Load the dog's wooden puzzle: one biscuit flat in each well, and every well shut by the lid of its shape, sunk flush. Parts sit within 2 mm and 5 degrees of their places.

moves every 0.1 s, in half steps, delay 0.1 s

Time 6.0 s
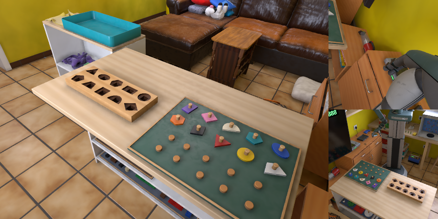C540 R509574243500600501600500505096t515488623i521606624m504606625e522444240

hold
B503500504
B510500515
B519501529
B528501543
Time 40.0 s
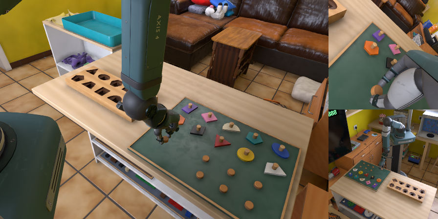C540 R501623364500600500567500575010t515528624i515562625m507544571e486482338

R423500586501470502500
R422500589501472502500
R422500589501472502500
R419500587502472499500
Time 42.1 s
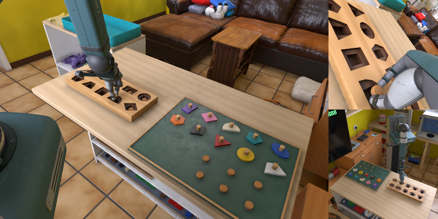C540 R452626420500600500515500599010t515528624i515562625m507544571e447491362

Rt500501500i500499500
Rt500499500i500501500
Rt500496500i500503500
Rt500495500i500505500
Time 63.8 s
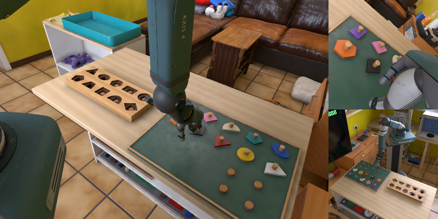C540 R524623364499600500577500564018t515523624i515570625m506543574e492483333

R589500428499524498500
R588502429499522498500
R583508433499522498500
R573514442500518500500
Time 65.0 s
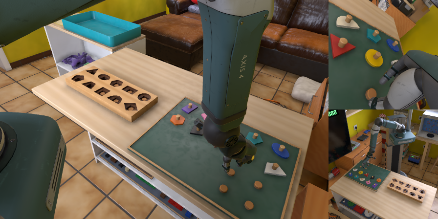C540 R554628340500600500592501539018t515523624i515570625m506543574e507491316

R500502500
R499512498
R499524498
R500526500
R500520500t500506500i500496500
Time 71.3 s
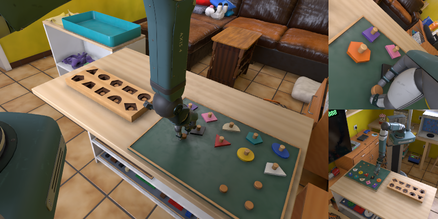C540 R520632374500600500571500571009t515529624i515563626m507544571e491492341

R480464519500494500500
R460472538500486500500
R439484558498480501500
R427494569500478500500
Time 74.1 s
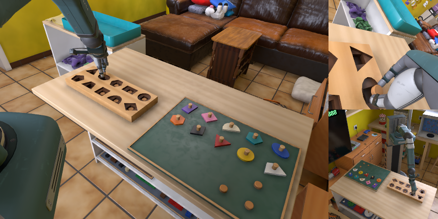C540 R431625460500600500499500600009t515529624i515563626m507544571e435510369

hold
hold
R500506500
R501512502
R501512502
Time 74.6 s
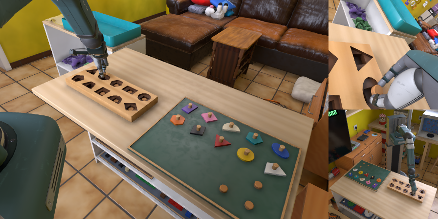C540 R431625460500600500499500600009t515529624i515563626m507544571e435510369

R502508499i500498500m500500499
Rt500501500i500499500m500500499
Rt500499500i500501500m500500501
R500500500t500496500i500503500m500500501
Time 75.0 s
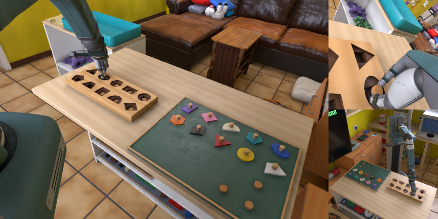C540 R431627460500600500499500600009t515529624i515563626m507544570e435512370

Rt500495500i500505500
Rt500494500i500507500m500500501
Rt500498500m500500502
Ri500502500
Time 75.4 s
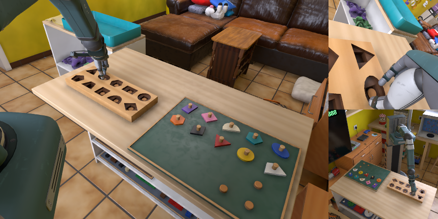C540 R431627460500600500499500600017t515524625i515568626m507544572e435512370

hold
Rm500500501
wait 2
R500488500i500500499
R503476497500502500500
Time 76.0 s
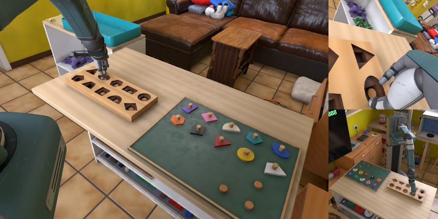C540 R431627460500600500499500600018t515524624i515570626m507544574e435512370

R522476474500504500500
R542482450500508500500
R559490432498510501500
R569498422498512501500
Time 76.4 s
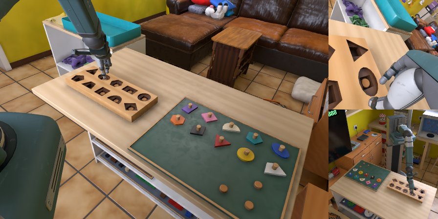C540 R437622453500600501503499600018t515524624i515570625m507544574e437504368

R573500416500514500500
R573500416500514500500
R573500416498516501500
R574500417498516501500
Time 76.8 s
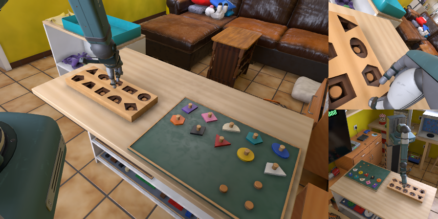C540 R450622437500600501512499599018t515524624i515570625m507544574e445494364

R576502417497516499500
R576502417497518499500
R575500415500520500500
R575500415500520500500
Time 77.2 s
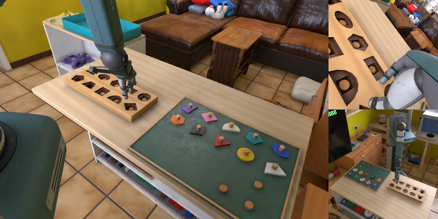C540 R467622417500600500527500596018t515524624i515570625m507544574e454488359

R576500417497520499500
R575502415497522499500
R575500415500524500500
R575500415500524500500
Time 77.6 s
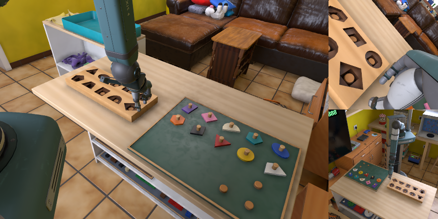C540 R481623401500600500540500592018t515524624i515570625m507544574e465484354

R577500414499524498500
R577500414499526498500
R577500414498526501500
R576500412498528501500
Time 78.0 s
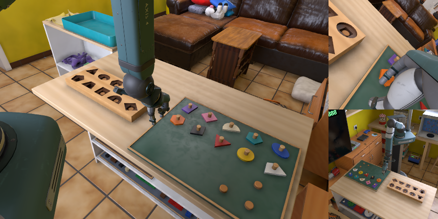C540 R496622383500600501556499583018t515524624i515570625m507544574e476483346

R577500414499528498500
R577500414499528498500
R576500412499528498500
R576500412500528500500
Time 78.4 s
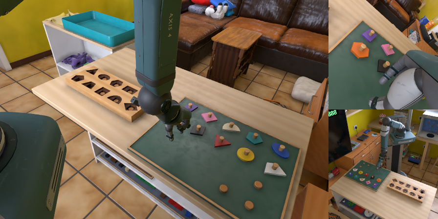C540 R514622363500600501574500567018t515524624i515570625m507544574e488482336

R576500412498528501500
R576500412498528501500
R575500410499528498500
R574502411499528498500
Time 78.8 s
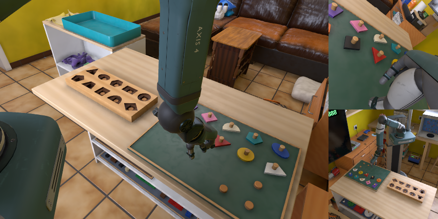C540 R529622345499600500587500550018t515524624i515570625m507544574e497482324

R571508416499526498500
R563516426500522500500
R543520447500514500500
R524522469499508498500
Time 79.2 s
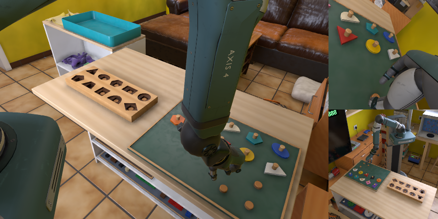C540 R543625329499600501594500534018t515524624i515570625m507544574e505484312

R511516485
R504510494
R501504497
hold
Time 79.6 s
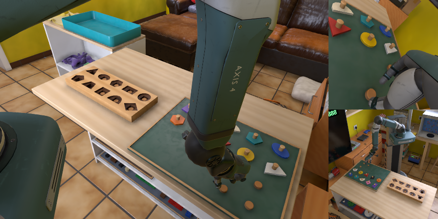C540 R545628327500600500595500532018t515524624i515570625m507544574e508488310

hold
hold
R500512500
R500524500
R500526500
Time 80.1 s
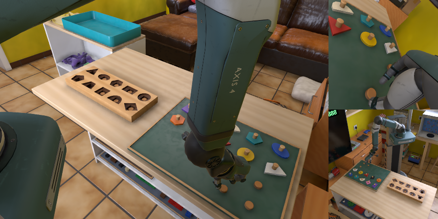C540 R545629326500600500595499532018t515524624i515570625m507544574e508489310

R498522501t500505500i500497500
R498514501
R500508500t500505500i500497500
Rt500505500i500497500
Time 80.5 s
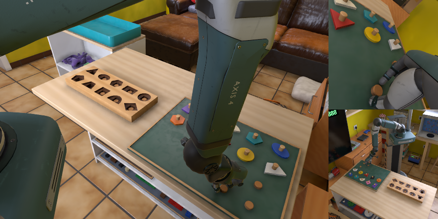C540 R545633326500600500595500532015t515526624i515569625m507544574e510493311

Rt500504500i500497500
Rt500504500i500497500
Rt500505500i500496500
R500498500t500503499i500498500
R500488500m500500498
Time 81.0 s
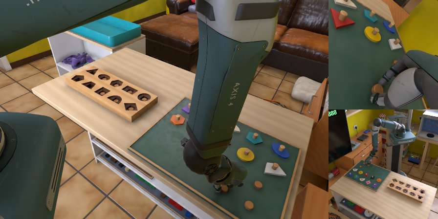C540 R545634326500600500595500532008t515531625i515565625m507544574e510494311

R499474503m500500497
R486456512498496501500
R472444527498490501500i500498499
R448460547500484500500
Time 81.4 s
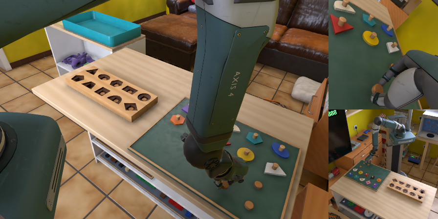C540 R544628327500600500594500533008t515531624i515565626m507544571e508488311

R430484566501478502500
R421496576501474502500
R420498579500472500500
R417500577500472500500
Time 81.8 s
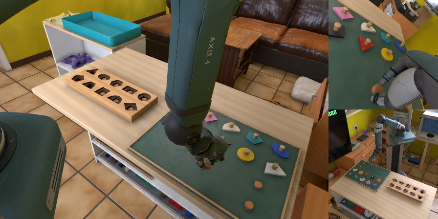C540 R531623340500600500588500547008t515531624i515565625m507544571e500482320

R415502578501472502500
R416500580501472502500
R416500580501470502500
R415500578502470499500
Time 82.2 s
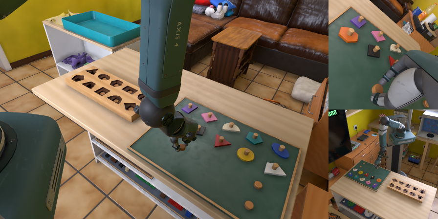C540 R515623354500600499578500563008t515531624i515565625m507544571e491482332

R415500578502470499500
R416500580501470502500
R414500581501470502500
R414500579501470502500
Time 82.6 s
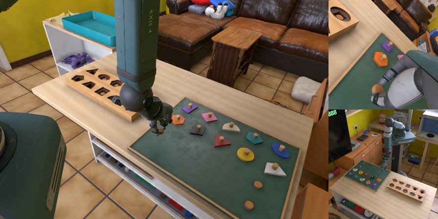C540 R496623372500600500560500580008t515531624i515565625m507544571e480482344

R415500578501472502500
R415500578501472502500
R414500579503474501500
R414500579501474502500
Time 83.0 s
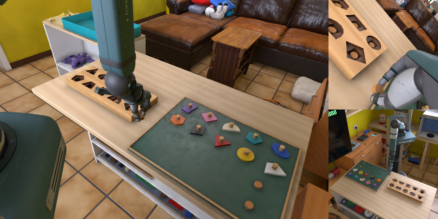C540 R479623388500600499541501591008t515531624i515565625m507544571e466483352

R415500576500476500500
R415500576500476500500
R415500576501478502500
R415498576503480501500
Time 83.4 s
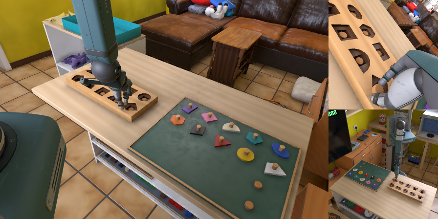C540 R462623405500600499524501597008t515531624i515565625m507544571e454484357

R415498576503480501500
R416500574500480500500
R416500574500482500500
R416500574501484502500
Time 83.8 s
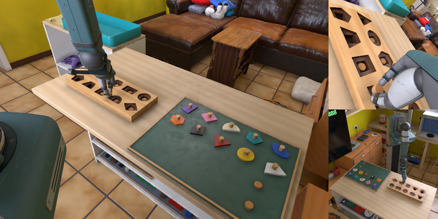C540 R444623421500600499508501600008t515531624i515565625m507544571e442488361

R418500573501484502500
R422500569502486499500
R428502562502488499500
R447504546502492499500
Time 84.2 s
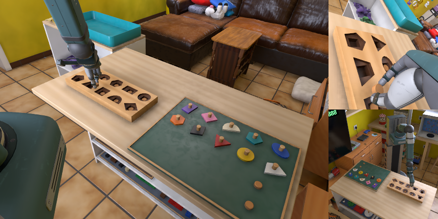C540 R429623435500600499498501600008t515531624i515565625m507544571e433494364

R467506529500494500500
R484506513
R494506502
R499504498503500501500
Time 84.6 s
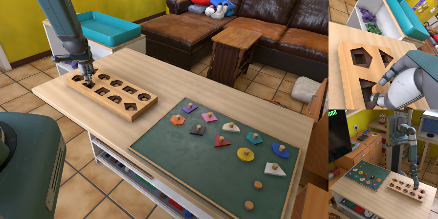C540 R419624444500600499492501600008t515531624i515565625m507544571e429499366

hold
R500500500
hold
hold
R499506498
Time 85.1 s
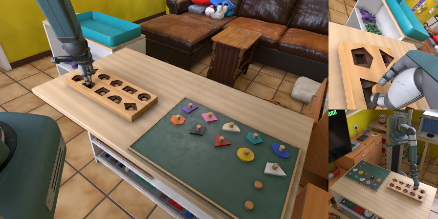C540 R419625444500600500492500600008t515531624i515565625m507544571e429499366

R501512497
R501512497
R500508500t499501500m500500499
Rt500501500i500499500
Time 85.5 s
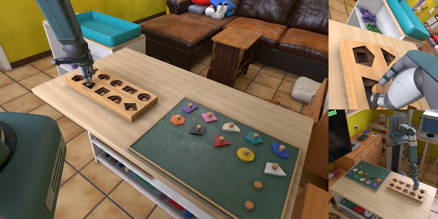C540 R419627443500600500492500600008t515531624i515565625m507544571e429501367

Rt500499500i500501500m500500501
Rt500497500i500504500m500500501
Rt500495500i500505500
Rt500494500
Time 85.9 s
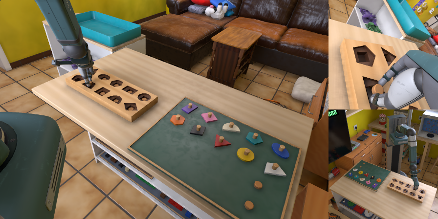C540 R419627443500600500492500600010t515530624i515567625m507544571e429501367

Ri500501500m500500501
Rm500500502
hold
Rm499500502
hold
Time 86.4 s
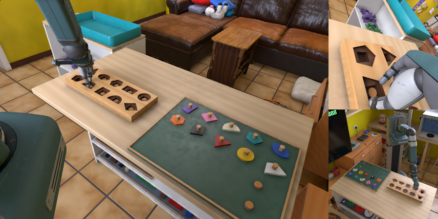C540 R419627443500600500492500600018t515524624i515570625m506544574e429501367

hold
R502488499
R505476496
R526476479500504500500
R553482461500510500500
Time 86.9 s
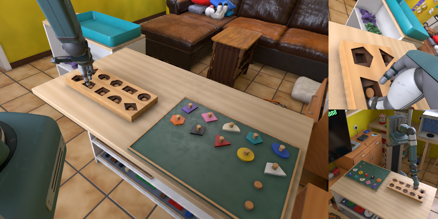C540 R420624443500600500492500600018t515524624i515570625m506544574e429499366

R575490445500514500500
R587498438498516501500
R590500435498518501500
R590500435500518500500
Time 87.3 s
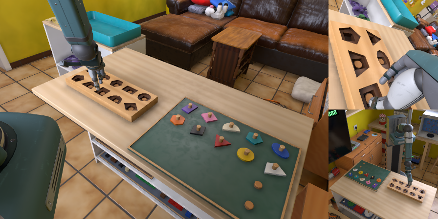C540 R436622431500600500503500600018t515524624i515570625m506544574e437492363

R594500433500520500500
R594500435500520500500
R594502433497522499500
R594500433497522499500
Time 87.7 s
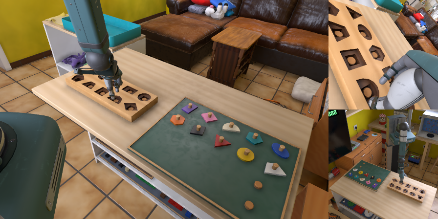C540 R455622416500600501518500598018t515524624i515570625m506544574e447487360

R594500433499522498500
R594500435500524500500
R594500435500526500500
R595500432499526498500
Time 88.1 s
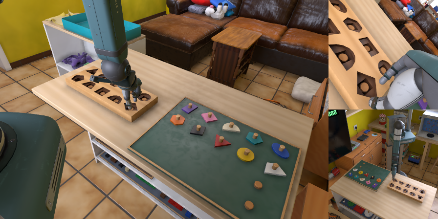C540 R474622402499600500535500594018t515524624i515570625m506544574e459484356

R595500431499524498500
R595502431497526499500
R594500433500528500500
R593500431500528500500
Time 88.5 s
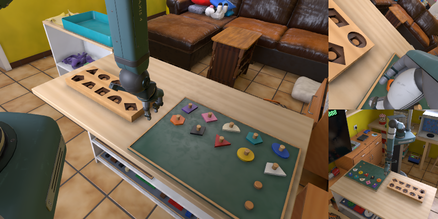C540 R494622388499600500553500585018t515524624i515570625m506544574e472483349

R595500431499526498500
R595500431499526498500
R595500431500528500500
R595500431500528500500
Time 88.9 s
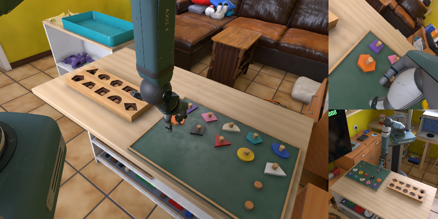C540 R513622374500600500569500573018t515524624i515570625m506544574e484483340

R596500428497526499500
R594500429497524499500
R594500429499526498500
R592500429500526500500
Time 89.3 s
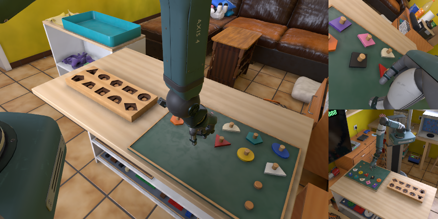C540 R533622359499600500582500558018t515524624i515570625m506544574e495484330

R592500429500524500500
R592498429499522498500
R592498429499520498500
R590500430499520498500
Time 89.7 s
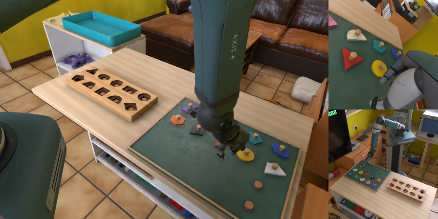C540 R552622345500600500591500542018t515524624i515570625m506544574e503486319

R585508434500520500500
R577516440500516500500
R551522457499510498500
R529522475499506498500
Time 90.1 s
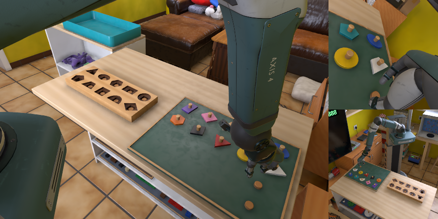C540 R569625332499600500595501530018t515524624i515570625m506544574e509491310

R512516488
R503508497
hold
hold
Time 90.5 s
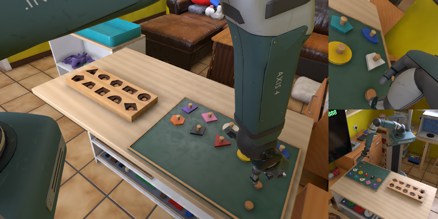C540 R571628330500600500596500529018t515524624i515570625m506544574e511494308

R499514498
R499526498
R500528500
R500522500t501505500i500496500
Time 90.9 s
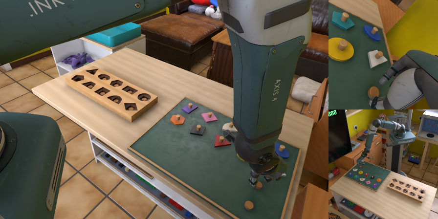C540 R571631330500600500596500529018t515524624i515570625m506544574e512497309

R498514501
Rt500505500i499496500
R500502500t500505500i500495500
Ri500495500
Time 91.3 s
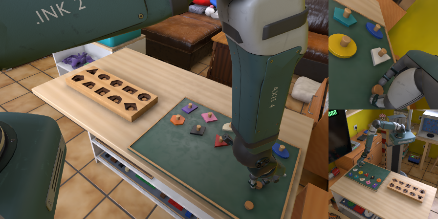C540 R571634330500600500596500529011t515529624i515566625m506544574e513500309

Rt500504500i501495500
Rt500502499i500497499m500500499
R500500500m500500498
R500490500m500500497
R496474502
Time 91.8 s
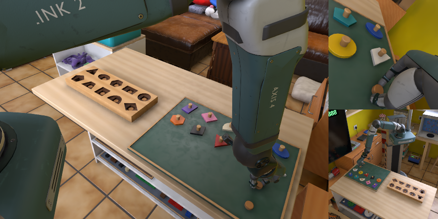C540 R571634330500600500596500529009t515530624i515564625m506544573e513500309

R486454512500496500500
R470444527500492500500
R446458548500488500500
R427482565500482500500
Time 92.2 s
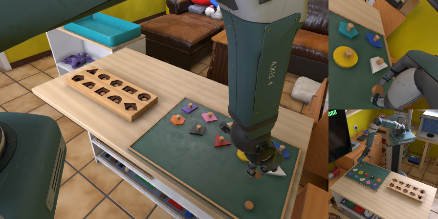C540 R567624334500600500595500532009t515530624i515564625m506544571e510491310

R419496577500478500500
R417500577501478502500
R415500578501478502500
R414500579501476502500
